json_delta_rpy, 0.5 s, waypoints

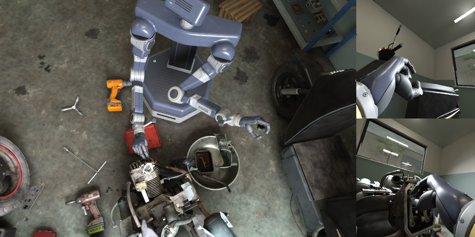R 615 -31 355, 70 57 -43, 57 -9 82, 4, tips 15 37 124, 23 57 125, 6 55 124, -9 41 57, -21 41 52. L 453 484 677, 66 75 4, 41 -32 -86, 12, tips 18 -28 106, 17 -66 108, 6 -43 74, -10 -40 66, -22 -39 60. Base. Camera 881 62 1641, -38 1 -92, -24 97 11

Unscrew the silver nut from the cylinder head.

{"right": {"position": {"x": 0.7, "y": -0.9, "z": -0.6}, "rotation": {"roll": -42.6, "pitch": -19.2, "yaw": 31.2}, "grip": 0.00, "thumb": {"thumb_x": 1.1, "thumb_y": 15.5, "thumb_z": -6.0}, "index": {"index_x": -1.5, "index_y": -6.5, "index_z": -2.2}, "middle": {"middle_x": -0.1, "middle_y": -5.2, "middle_z": -2.0}, "ring": {"ring_x": -0.6, "ring_y": 2.7, "ring_z": -1.8}, "little": {"little_x": 0.0, "little_y": 1.0, "little_z": -1.0}}, "left": {"position": {"x": 0.6, "y": 0.5, "z": -0.2}, "rotation": {"roll": 0.1, "pitch": 0.5, "yaw": 0.5}, "thumb": {"thumb_x": -0.1, "thumb_y": 0.0, "thumb_z": -0.1}, "index": {"index_x": -0.1, "index_y": -0.1, "index_z": 0.0}, "middle": {"middle_x": 0.0, "middle_y": -0.9, "middle_z": -0.6}, "ring": {"ring_x": 0.0, "ring_y": 0.1, "ring_z": 0.0}, "little": {"little_x": -0.1, "little_y": -0.1, "little_z": 0.4}}}
